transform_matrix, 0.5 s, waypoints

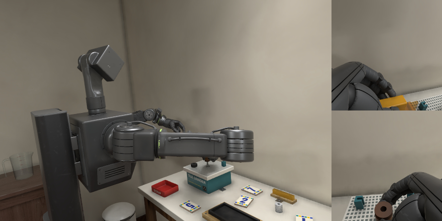R 534 -16 934, 24 66 -71, 94 -34 0, 15, tips 10 25 104, 20 52 105, 9 54 105, -8 33 49, -18 34 44. L 540 180 1023, 0 -74 -67, -100 0 0, 11, tips 13 -27 104, 20 -51 105, 5 -51 105, -9 -36 47, -18 -35 43. Base. Camera -194 -845 1321, 53 84 -13, 83 -54 -10
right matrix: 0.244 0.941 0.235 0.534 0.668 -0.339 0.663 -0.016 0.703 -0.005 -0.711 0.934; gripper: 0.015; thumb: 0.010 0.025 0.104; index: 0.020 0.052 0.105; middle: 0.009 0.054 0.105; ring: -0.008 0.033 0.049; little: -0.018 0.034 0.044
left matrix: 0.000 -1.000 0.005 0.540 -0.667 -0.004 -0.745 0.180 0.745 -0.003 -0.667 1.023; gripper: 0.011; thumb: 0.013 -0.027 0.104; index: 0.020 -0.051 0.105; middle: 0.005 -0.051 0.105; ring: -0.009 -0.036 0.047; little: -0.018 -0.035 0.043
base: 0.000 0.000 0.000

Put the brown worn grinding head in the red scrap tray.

right matrix: 0.242 0.941 0.238 0.533 0.666 -0.340 0.664 -0.019 0.705 -0.002 -0.709 0.943; gripper: 0.000; thumb: 0.019 0.059 0.086; index: 0.018 0.035 0.097; middle: 0.004 0.035 0.096; ring: -0.008 0.035 0.048
left matrix: 0.000 -1.000 0.005 0.539 -0.669 -0.004 -0.743 0.180 0.743 -0.003 -0.669 1.023; gripper: 0.000; thumb: 0.014 -0.041 0.100; index: 0.018 -0.043 0.103; middle: 0.005 -0.045 0.103
